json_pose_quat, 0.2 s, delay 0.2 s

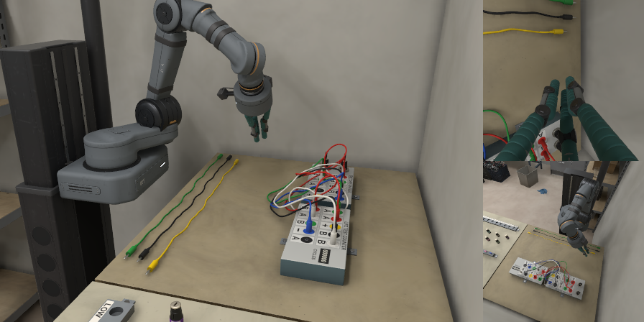R 424 219 954, -1 56 -83, -61 65 45, 14. Base. Camera 670 -971 1340, -23 90 -36, 97 25 1
{"arm": {"position": [0.424, 0.219, 0.954], "rotation": [0.092, -0.308, 0.905, 0.280], "gripper": 0.014}, "base": [0.000, 0.000, 0.000]}

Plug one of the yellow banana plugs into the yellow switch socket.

{"arm": {"position": [0.372, 0.229, 0.912], "rotation": [0.043, -0.133, 0.901, 0.410]}}
